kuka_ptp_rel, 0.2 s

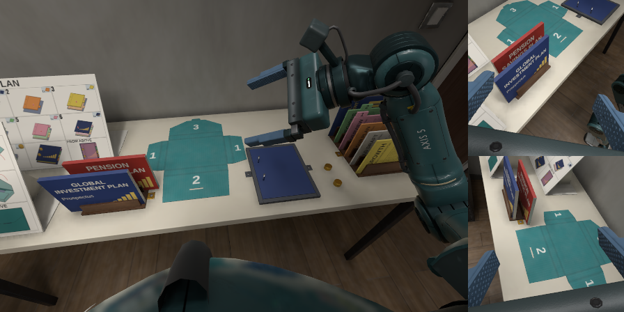R joints 39 39 -14 132 -102 81 -29, 416 -104 342, 43 74 -52, 88 -21 43, 110. L joints -32 58 68 115 118 -92 125, 317 413 329, 50 -64 -59, -85 -49 -19, 110. Torso joints 402. Base. Head -10 46. Camera 108 -14 551, 69 -12 -72, -17 -99 0

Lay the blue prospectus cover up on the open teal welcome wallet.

R: PTP_REL {A1 0.14, A2 -0.02, A3 -0.06, A4 0.30, A5 -0.09, A6 0.10, A7 0.32}
L: PTP_REL {A1 -0.01, A2 -0.24, A3 0.25, A4 -0.01, A5 0.07, A6 -0.24, A7 -0.11}
SET_base({forward 55.4, left -9.1, turn_left 6.22})
